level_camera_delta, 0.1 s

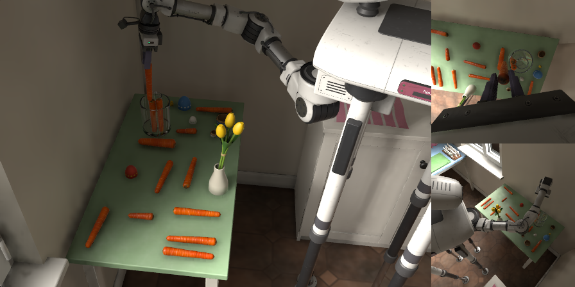R -217 802 1309, -13 99 -4, -26 1 97, 24. Base. Camera 1161, 2 67 75, 100 -3 0

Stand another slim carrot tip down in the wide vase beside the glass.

R482506533501500498495
